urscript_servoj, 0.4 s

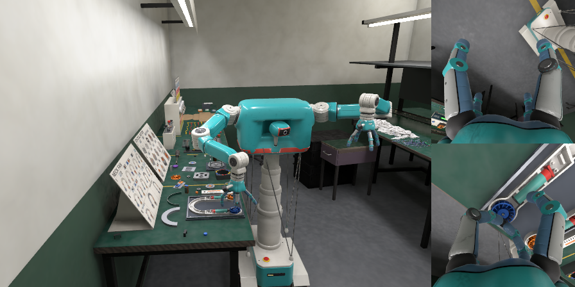R joints 67 47 -66 76 -104 86 40, 547 -287 853, 1 -7 -100, -100 -2 -1, 6, tips 0 -10 112, 56 0 123, 0 10 112, -93 0 111. L joints 65 81 -39 114 -78 106 -40, 394 359 1072, 0 0 -100, 0 -100 0, 126, tips 0 73 123, 73 0 123, 0 -73 123, -73 0 123. Torso joints 438. Base. Camera 1736 -408 1516, -95 3 -30, 4 100 -2
servoj([1.1714, 0.8242, -1.1579, 1.3211, -1.8080, 1.4977, 0.6914]) # right
rq_move(243) # right
set_thumb([0.000, -0.010, 0.112]) # right
set_index([0.056, 0.000, 0.123]) # right
set_middle([0.000, 0.010, 0.112]) # right
set_ring([-0.093, 0.000, 0.111]) # right
servoj([1.1308, 1.4081, -0.6776, 1.9822, -1.3576, 1.8586, -0.6956]) # left
rq_move(0) # left
set_thumb([0.000, 0.073, 0.123]) # left
set_index([0.073, 0.000, 0.123]) # left
set_middle([0.000, -0.073, 0.123]) # left
set_ring([-0.073, 0.000, 0.123]) # left
set_torso([0.438])
set_base([0.000, 0.000, 0.0000])

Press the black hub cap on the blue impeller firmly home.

servoj([1.1798, 0.8344, -1.1510, 1.3339, -1.7983, 1.5110, 0.6946]) # right
rq_move(255) # right
set_thumb([0.000, 0.010, 0.090]) # right
set_index([0.060, 0.000, 0.123]) # right
set_middle([0.000, -0.018, 0.077]) # right
set_ring([-0.092, 0.000, 0.111]) # right
servoj([1.1297, 1.4081, -0.6779, 1.9827, -1.3582, 1.8577, -0.6957]) # left
set_base([0.000, 0.000, -0.0003])
